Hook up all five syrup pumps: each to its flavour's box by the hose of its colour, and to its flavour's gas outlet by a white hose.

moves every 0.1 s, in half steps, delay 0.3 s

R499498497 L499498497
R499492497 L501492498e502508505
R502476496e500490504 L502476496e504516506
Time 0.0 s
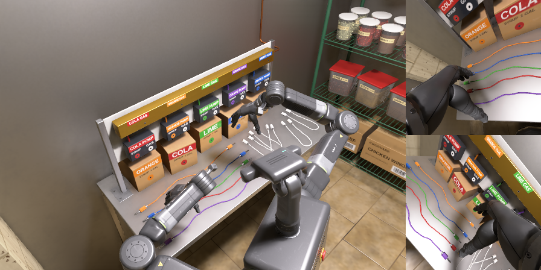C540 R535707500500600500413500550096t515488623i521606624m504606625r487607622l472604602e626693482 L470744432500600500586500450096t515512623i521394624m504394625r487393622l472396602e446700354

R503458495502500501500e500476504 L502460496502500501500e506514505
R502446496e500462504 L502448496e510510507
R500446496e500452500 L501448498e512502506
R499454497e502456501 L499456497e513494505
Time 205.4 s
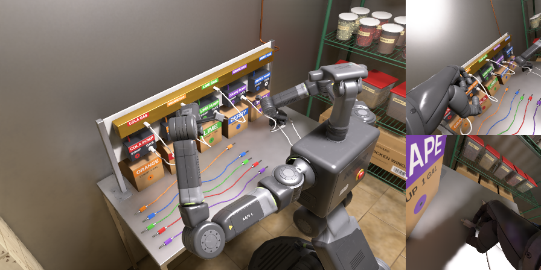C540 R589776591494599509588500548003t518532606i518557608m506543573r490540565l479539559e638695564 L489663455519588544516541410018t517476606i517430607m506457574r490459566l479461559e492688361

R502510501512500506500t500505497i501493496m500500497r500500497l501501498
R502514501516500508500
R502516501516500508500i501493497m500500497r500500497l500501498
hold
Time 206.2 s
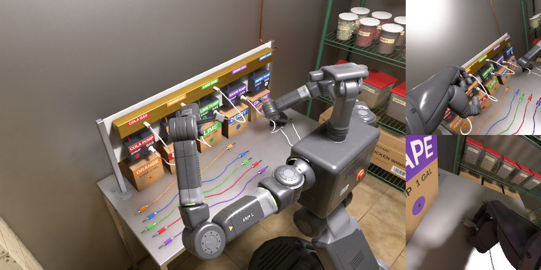C540 R588778591489597521588500548002t518533606i518558607m506544566r490540558l479541553e640696564 L490663455519588544516541410018t517476606i517430607m506457574r490459566l479461559e492688361

Rt501507497i502491497m500501499r499502499
Rt501511495i502488495r499502500
Rt501511494i502488494l500500501
Rt501512494i502487494m500500501
hold
Rt501513493i501486493
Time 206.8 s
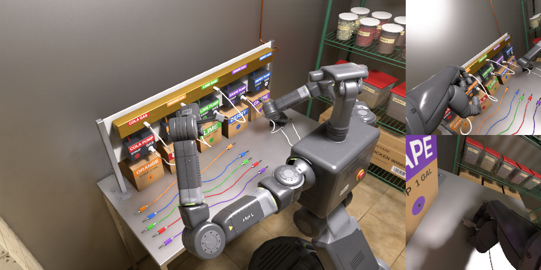C540 R588778591488597522588500548003t518533606i519558607m506545564r490542556l478542551e640696564 L490663455519588544516541410018t517476606i517430607m506457574r490459566l479461559e492688361

Rt502514493i497485491m500500499l501500500
hold
hold
Rt504514492r500500499l500500499
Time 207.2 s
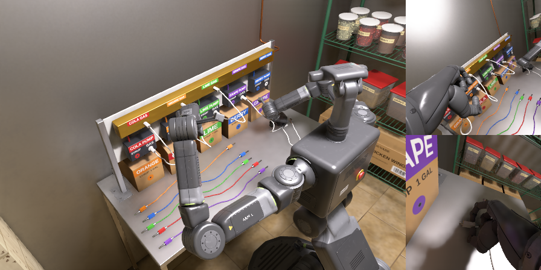C540 R588778591488597522588500548002t516534606i525557608m506545564r490543557l478542552e640696564 L490663455519588544516541410018t517476606i517430607m506457574r490459566l479461559e492688361

hold
R512504490
R523496478
R534484466e531486500
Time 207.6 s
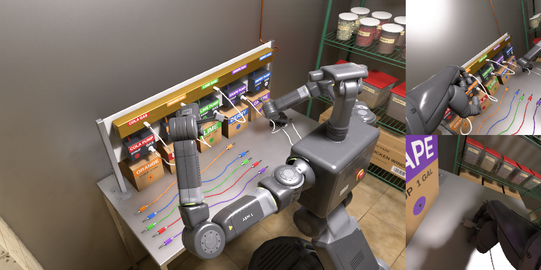C540 R588778592488597522588500548002t516534606i518558608m506545563r490543557l478542552e640696564 L490663455519588544516541410018t517476606i517430607m506457574r490459566l479461559e492688361

R537470458e538478500
R541456456497500505500e555476497
R542448458493498510500e575472494
R540436466486496518500e591470486
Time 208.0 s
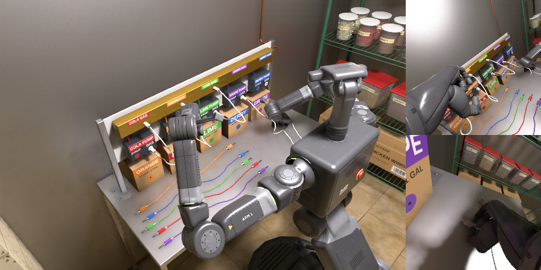C540 R591777589489597521588500548002t518534606i518557608m506545563r490543556l478542551e644695564 L489663455519588544516541410018t517476606i517430607m506457574r490459566l479461559e492688361

R534428477483494525500e607474476
R525426490480492530500e606476469
R517432502477492531500
R506438510477492531500
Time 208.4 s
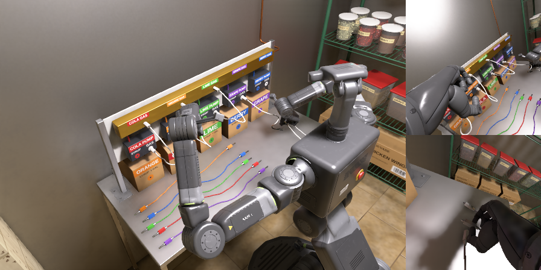C540 R600766579481597516586508550002t518534606i518557608m506545563r490543556l478542551e658690563 L489663455519588544516541410018t517476606i517430607m506457574r490459566l479461559e491688361

R500440518476492533500
R495442522478492534500
R491444527479492532500
R488446532479492532500
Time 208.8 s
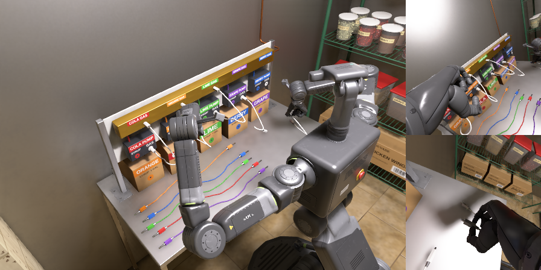C540 R603751578460592500579535551002t518534606i518557608m506545563r490543556l478542551e678686556 L490663455519588544516541410018t517476606i517430607m506457574r490459566l479461559e492688361

R483450536479492532500
R479452541477492531500
R474456545477492531500
R466460552480494530500
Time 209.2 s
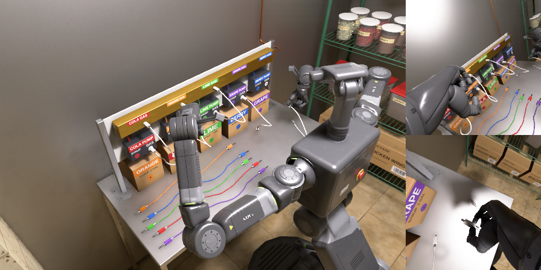C540 R600739582440578484565560548002t518534606i518557608m506545563r490543556l478542551e686687551 L490663455519588544516541410018t517476606i517430607m506457574r490459566l479461559e492688361

R460466556484494526500
R460476551489496517500
R466486541e460486517
R478496525499500502500
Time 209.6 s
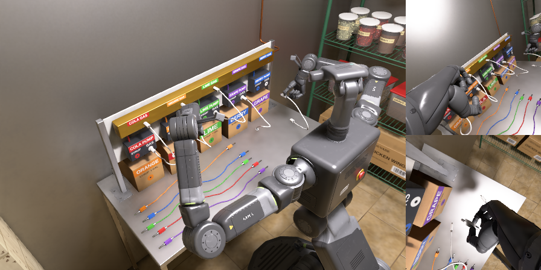C540 R594729591425559469547579540002t518534606i518557608m506545563r490543556l478542551e684686553 L490663455519588544516541410018t517476606i517430607m506457574r490459566l479461559e492688361

hold
R499500502
R502498501
hold
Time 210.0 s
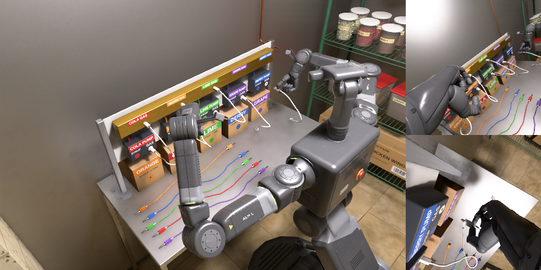C540 R588725599422552465540584536002t518534606i518557608m506545563r490543556l478542551e676684557 L490663456519588544516541410018t517476606i517430607m506457574r490459566l479461559e492688361

Rt502514493i503484490m500500499
hold
hold
hold
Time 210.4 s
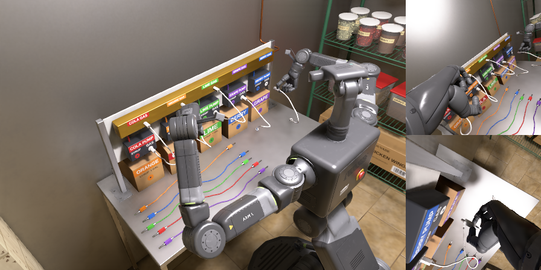C540 R587725600422552465539584536002t518534606i518557608m506545563r490543556l478542551e676684557 L490663455519588544516541410018t517476606i517430607m506457574r490459566l479461559e492688361

hold
R494498508
R486498518498498499500
R481498524
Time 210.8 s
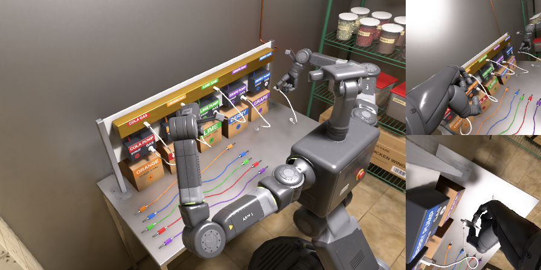C540 R587725600422552465539584536002t518534606i520557609m506545562r490543556l478542551e676684557 L490663455519588544516541410018t517476606i517430607m506457574r490459566l479461559e492688361

R481498524499498497500
R482498522499498497500
R483498520499498497500
R487500516498498499500
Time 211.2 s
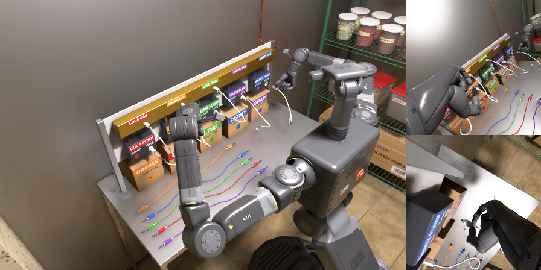C540 R585725603422551464539585536002t518534606i520557609m506545562r490543556l478542551e672684559 L490663455519588544516541410018t517476606i517430607m506457574r490459566l479461559e492688361

R491500513
R493498510
R494496508
R495498506
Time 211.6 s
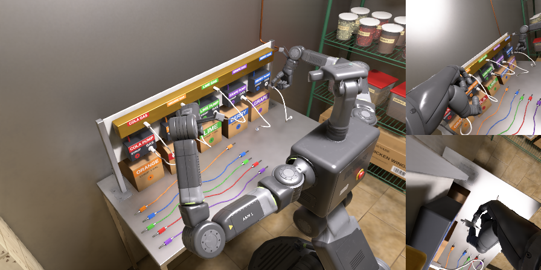C540 R581725607424552462540584536002t518534606i520557609m506545562r490543556l478542551e665683561 L490663456519588544516541410018t517476606i517430607m506457574r490459566l479461559e492688361

R495498506
R495498506
R495498504
hold
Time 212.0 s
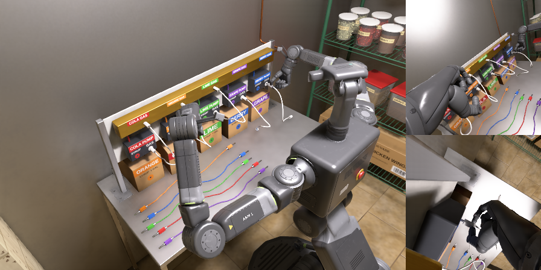C540 R580725609424552462540584536002t518534606i520557609m506545562r490543556l478542551e662683562 L490663456519588544516541410018t517476606i517430607m506457574r490459566l479461559e492688361

hold
hold
R497500505
hold
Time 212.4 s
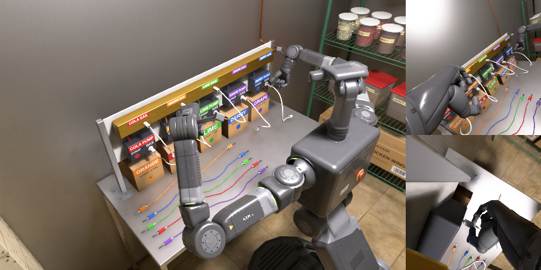C540 R580725609424552462540584536002t518534606i520557609m506545562r490543556l478542551e661683562 L490663455519588544516541410018t517476606i517430607m506457574r490459566l479461559e492688361

R495500506
R495500506
R495500506t504514492i502484489
hold
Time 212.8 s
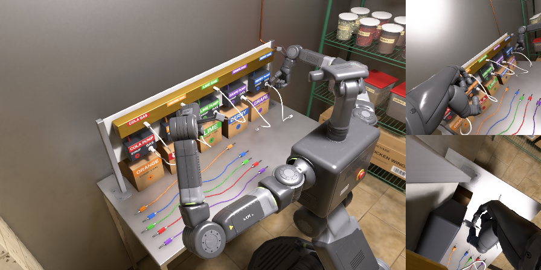C540 R580725610424552462540584536002t517534607i520557609m506545562r490543556l478542551e661683562 L490663455519588544516541410018t517476606i517430607m506457574r490459566l479461559e492688361

hold
hold
hold
R495498504t506521487i505479483m500500501
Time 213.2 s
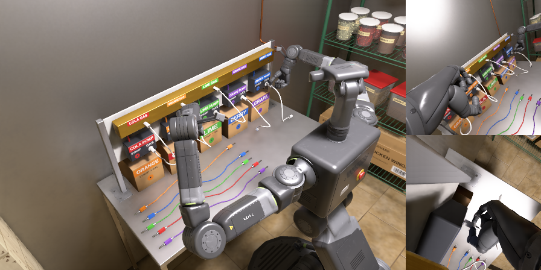C540 R579725610424552462540584536002t517534606i519557609m506545562r490543556l478542551e660683562 L490663455519588544516541410018t517476606i517430607m506457574r490459566l479461559e492688361

R493494505t506526483i506475479
R492494507t506527482i507474478
R489498508
R486498509m500500499
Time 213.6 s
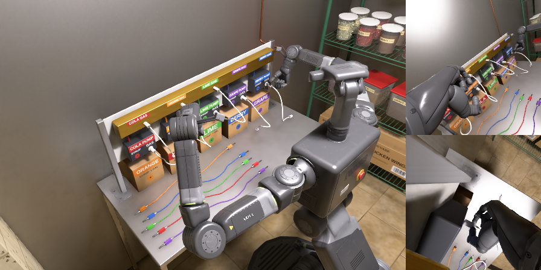C540 R579725610424552462540584536002t517534606i519557608m506545563r490543556l478542551e660683562 L490663455519588544516541410018t517476606i517430607m506457574r490459566l479461559e492688361

R486498511
hold
hold
R486498509
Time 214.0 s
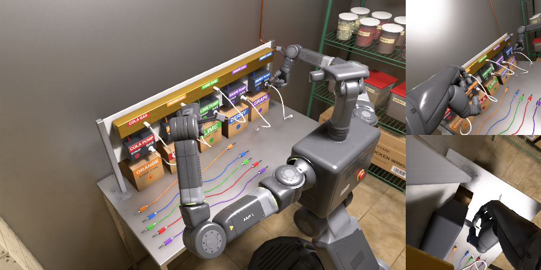C540 R579725610424552462540584535002t518534606i518557608m506545563r490543556l478542551e659683562 L490663455519588544516541410018t517476606i517430607m506457574r490459566l479461559e492688361

hold
Rt504527480
hold
R484496510
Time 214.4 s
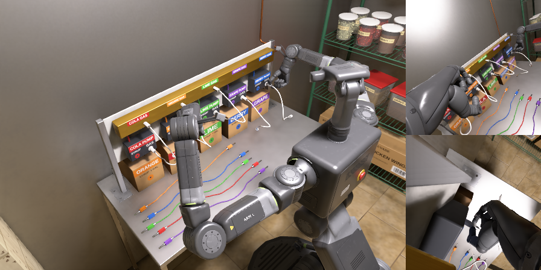C540 R579725610424552462540584535002t517534606i518558608m506545562r490543556l478542551e658683562 L490663455519588544516541410018t517476606i517430607m506457574r490459566l479461559e491688362

R480496512
R477496513
R476496512
hold
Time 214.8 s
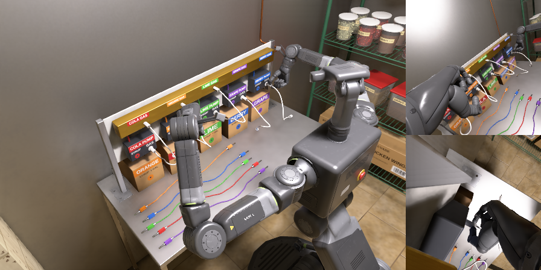C540 R579725611424552462541584535002t516535606i518558609m506545562r490543556l478542551e658683562 L490663455519588544516541410018t517476606i517430607m506457574r490459566l479461559e491688362

hold
hold
R486496506
R489496503
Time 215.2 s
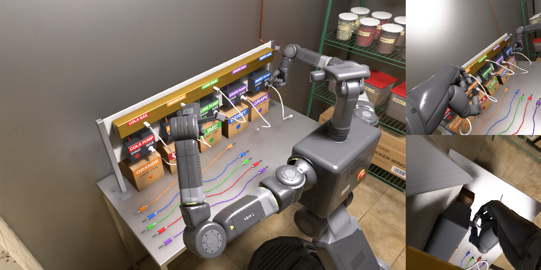C540 R577725612424553462541584535001t514536605i518559609m506545562r490543556l478542551e656683563 L490663455519588544516541410018t517476606i517430607m506457574r490459566l479461559e491688362

R496496498
R500498496
R503498495
hold
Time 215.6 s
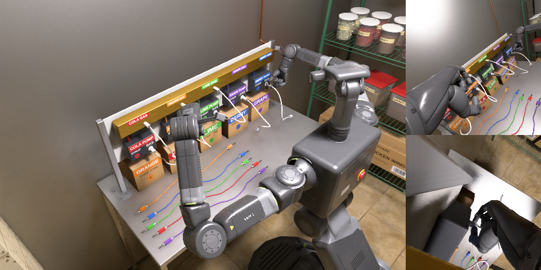C540 R577725612424552462541584535001t514536605i518559609m506545562r490543556l478542551e656683563 L490663455519588544516541410018t517476606i517430607m506457574r490459566l479461559e491688362

Rt505524483i506473479r500501499
hold
Rt506525482i507472478
hold
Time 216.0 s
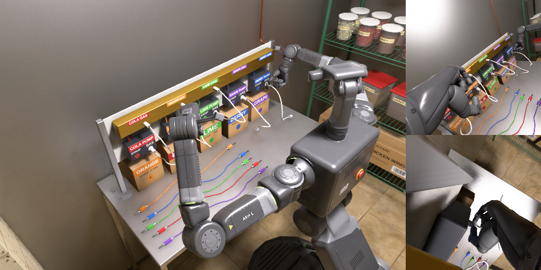C540 R578725611424552462540584536001t515536605i518559609m506545562r490543556l478542551e659683562 L490663456519588544516541410018t517476606i517430607m506457574r490459566l479461559e492688361

hold
R501498498t502514492i503484491 L504500500495496497500
Rt499500500i500499500 L510504503488492492500
R500498500t500499500i500501500 L522512509482490486500
R503498499t500499500i500502500 L536522514477488484500
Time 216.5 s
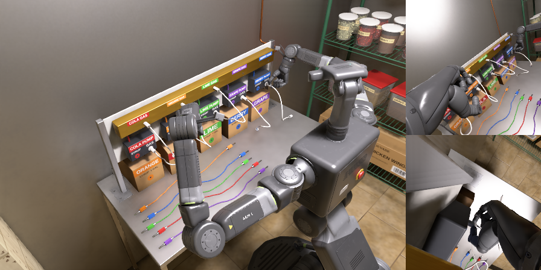C540 R578725611424552462540584536001t516536606i518559609m506545562r490543556l478542551e659683562 L490663456519588543516541410018t517476606i517430607m506457574r490459566l479461559e492688361

R507496499t500498500i500502500 L548532520473484482500
R514494498t500497500i500503500 L555540528474484480500
R521490498t500492500i499508499m500499504r500498504l500499503 L561546534473484479500
R529486497t501491500i499509498m500499506 L563550535473484479500
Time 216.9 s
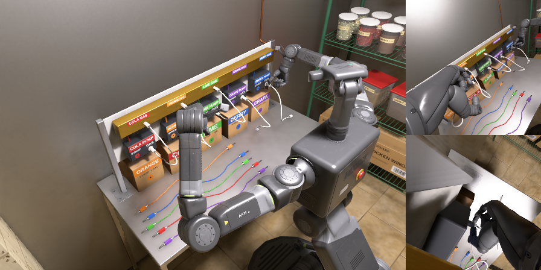C540 R578725611424552462540584536003t516534606i518561609m506545562r490543556l478542551e658683562 L495667458525591532527526407018t517476606i517430607m506457574r490459566l479461559e488688366

R536484491i499506499m500500506r500498507l501498506 L564552537473482479500
R540486484m500500506r500500504e540494487 L563554539473482479500
R539486477m500500506r500500504l500500503e543492486 L564558542473484479500
R538484470l500500502 L563562544473484479500
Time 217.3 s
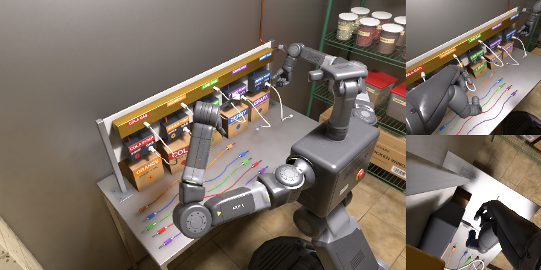C540 R583723611424552462540584536016t516526606i517569608m506544567r490541559l478541554e662683562 L508677464536592518540502408018t517476606i517430607m506457574r490459566l479461559e483686376

R538476461r500500502 L562564545473484479500
R538470457502498501500m500500501 L562564545473482482500e485494578
R532464456508490502500r500499501l501500501 L562566545480480490500
R527462456516482504500r500499501 L563566548490478502500
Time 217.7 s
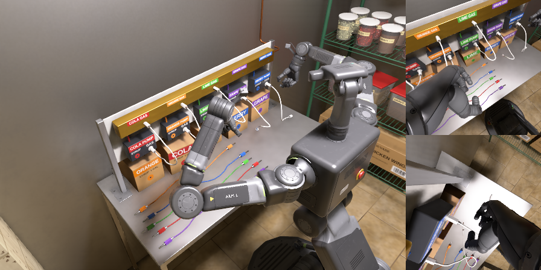C540 R591720606424552462540584536018t517524606i517570608m506544573r490541564l478540558e671682559 L522690473548588504549477416018t517476606i517430607m506457574r490459566l479461559e478685390

R522460457522478505500 L565570549499476511500
R518458460524474506500 L566568552502474517500
R514458464524472506500 L563570553503474520500
R512460468527474505500 L559570555503474520500e529484632
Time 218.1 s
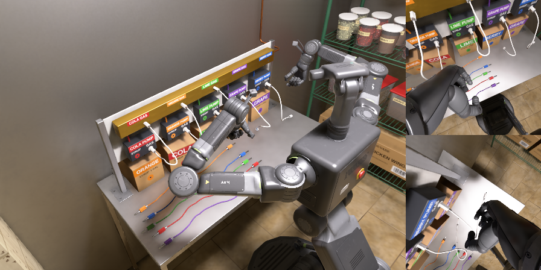C540 R598713597426554460535582545018t517524606i517570608m506544574r490540566l479539559e682682554 L535704483551586501560465428018t517476606i517430607m506456574r490459566l479461559e476684407

R510460467526474507500 L558572557504474518500e548492639
R508462466526472507500 L557570556505474521500
R506458467526472507500 L556570558505472521500e580488638
R505462469527472505500 L552572556504470522500e588482626
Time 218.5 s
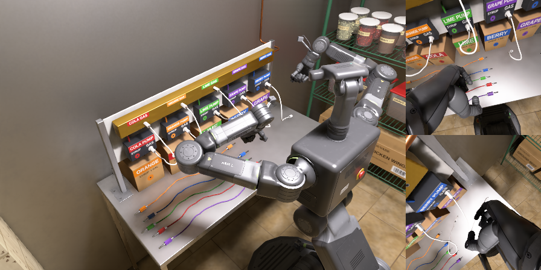C540 R601705590431559458522572566018t517524606i517570608m506544574r490540566l479539559e689683550 L548720495538592511576476439018t517476606i517430607m506456574r490459566l479461559e480682433

R504462471526474507500 L541564551504472522500e593494608
R504462471526474507500 L534552542503476520500e586506587
R504462471526472507500 L522532527504480513500e563502557
R502462470526472507500 L510514512504486509500e542494533
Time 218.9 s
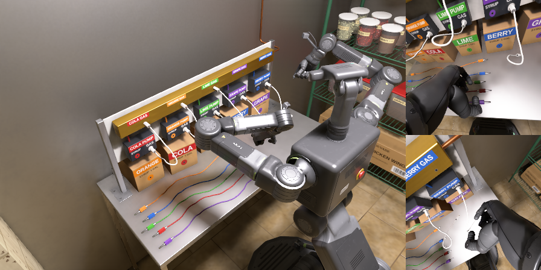C540 R603697584437565456504559581018t517524606i517570608m506544574r490540566l479539559e693685547 L559735508520596519589490456018t517476606i517430607m506456574r490459566l479461559e495680461

R501464471526474507500 L502504501502494505500e520492515
R500462473526474507500
R500464473525472504500
R502464474527472505500
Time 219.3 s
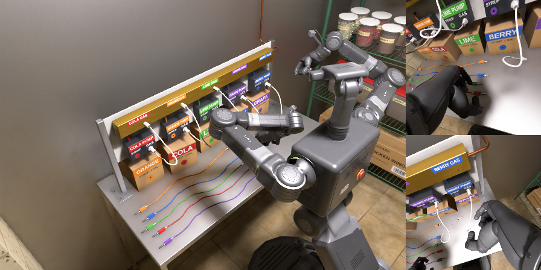C540 R604690578443570457484542589018t517524606i517570608m506544574r490540566l479539559e696686544 L563741514508597523594500467018t517476606i517430607m506456574r490459566l479461559e508680474

R502466474526472507500
R502466474526474507500
R501468476526474507500
R501468476526474507500
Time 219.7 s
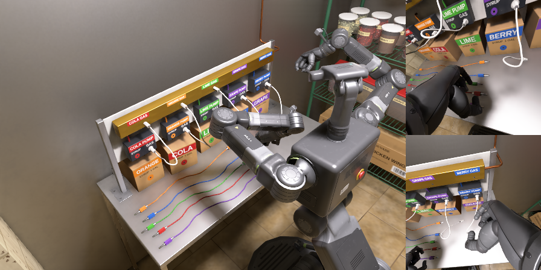C540 R605683573448576460465524591018t517524606i517570608m506544574r490540566l479539559e697686543 L563741514508597523594501467018t517476606i517430607m506456574r490459566l479461559e509679475

R499468475526474507500
R499466475526472507500
R501470476524472506500
R500470478526474507500
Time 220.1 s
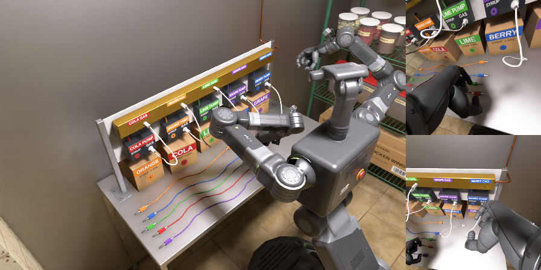C540 R606677568452581466448505585018t517524606i517570608m506544574r490540566l479539559e699687542 L563741514508597523594500467018t517476606i517430607m506456574r490459566l479461559e509679475

R500470478526474507500
R499472479526472507500
R499472479526472507500
R501474480526474507500
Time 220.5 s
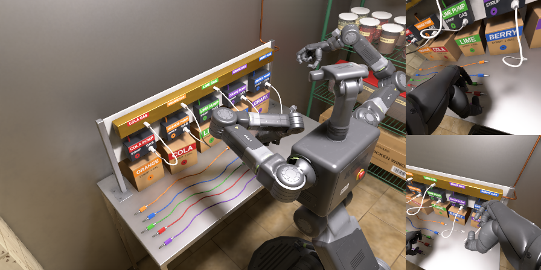C540 R606672565454584471434489574018t517524606i517570608m506544574r490540566l479539559e700687541 L563741514508597523594500467018t517476606i517430607m506456574r490459566l479461559e509679475

R500476482526474507500
R499478484524474506500
R498482486524474506500
R499488488522478505500
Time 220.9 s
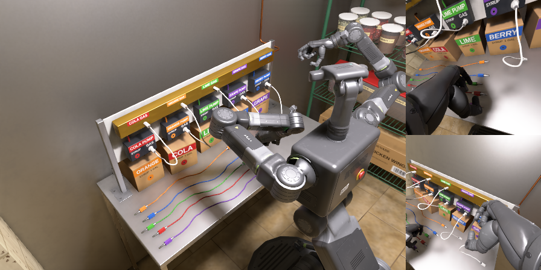C540 R607666560455587480421472554018t517524606i517570608m506544574r490540566l479539559e700686541 L563741514508597523594500467018t517476606i517430607m506456574r490459566l479461559e509679475

R499492493516484504500
R498494495510488503500
R497496496506494501500
hold
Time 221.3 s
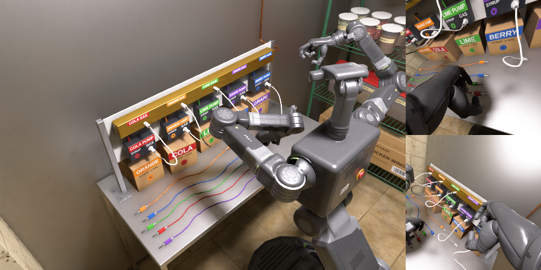C540 R607663558455588487414461534018t517524606i517570608m506544574r490540566l479539559e700686541 L563741514508597523594500467018t517476606i517430607m506456574r490459566l479461559e509679475

hold
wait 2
R496498495
hold
hold
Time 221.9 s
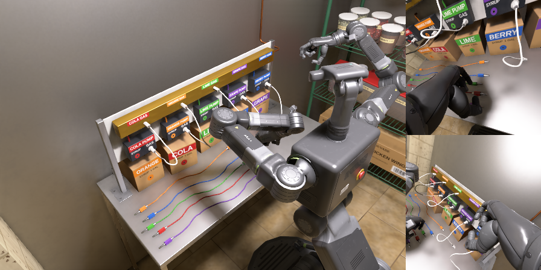C540 R607663558454588488413459529018t517524606i517570608m506544574r490540566l479539559e700686541 L563741514508597523594500467018t517476606i517430607m506456574r490459566l479461559e509679475

hold
B500498500
B500490500
B500478500
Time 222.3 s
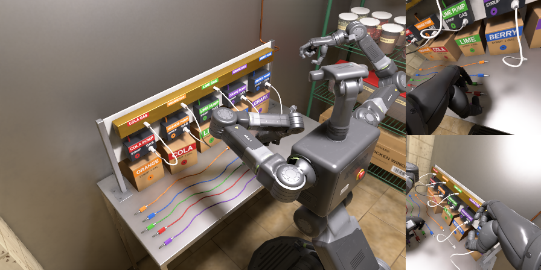C540 R606663558454588488413459529018t517524606i517570608m506544574r490540566l479539559e700686541 L563741514508597523594500467018t517476606i517430607m506456574r490459566l479461559e509679475

B500466500
B500458500
B500452500
B500450501
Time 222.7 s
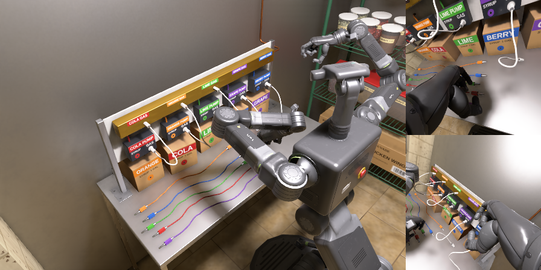C540 R610662561455588489413460529018t517524606i517570608m506544574r490540566l479539559e703686544 L566741517508597524594500467018t517476606i517430607m506456574r490459566l479461559e513679478

B500454501
B500460500
B500468500
B500479500
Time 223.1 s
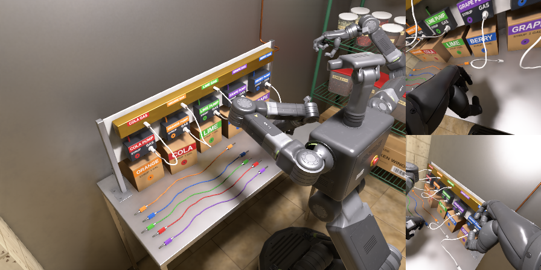C540 R628663576454588488414459529018t517524606i517570608m506544574r490540566l479539559e718686557 L584741532507597523594501467018t517476606i517430607m506456574r490459566l479461559e528679491

B500491500
hold
hold
hold
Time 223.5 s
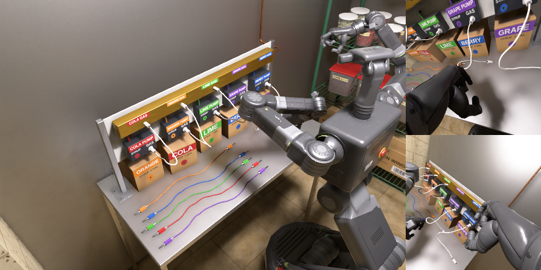C540 R637663584454588488414459529018t517524606i517570608m506544574r490540566l479539559e729686567 L593741540507597523594501467018t517476606i517430607m506456574r490459566l479461559e538679500

hold
hold
hold
hold
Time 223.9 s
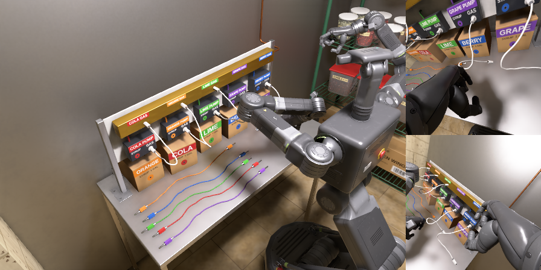C540 R635662583455588488413459529018t517524606i517570608m506544574r490540566l479539559e729686567 L592741538508597523594500467018t517476606i517430607m506456574r490459566l479461559e538679500

hold
hold
hold
L490514511
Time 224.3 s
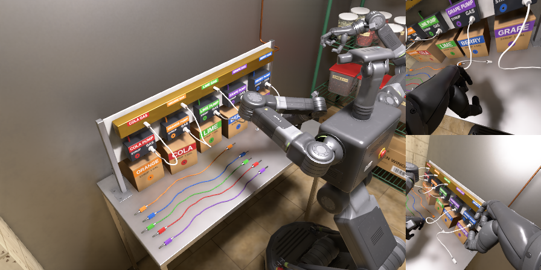C540 R636663584454588488413459529018t517524606i517570608m506544574r490540566l479539559e729686566 L593741539508597523594500467018t517476606i517430607m506456574r490459566l479461559e539679500

L477530522
L460546538
L447552554
L438552565e480524487
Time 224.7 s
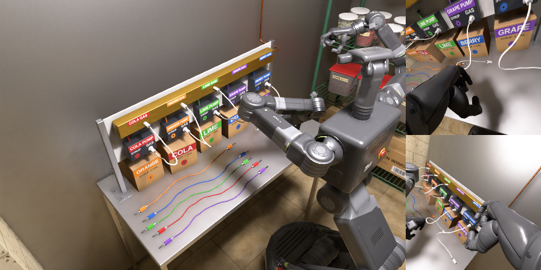C540 R636663583454588488413459529018t517524606i517570608m506544574r490540566l479539559e729686566 L592742540508597523594500467018t517476606i517430607m506456574r490459566l479461559e539680500

L432544571e485520490
L434536572e488516492
L439526565e494514495
L444520561e498514499
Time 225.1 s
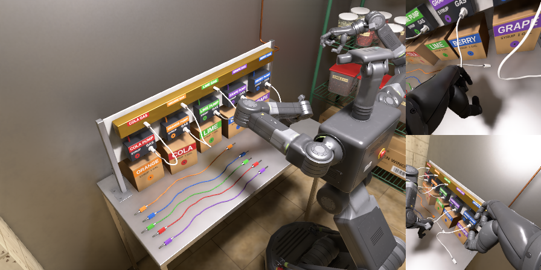C540 R636663583454588488413459529018t517524606i517570608m506544574r490540566l479539559e729686566 L580754552508597523594500467018t517476606i517430607m506456574r490459566l479461559e535685498

L449518555e498512499
L459512544e504510505
L469504534
L486502515
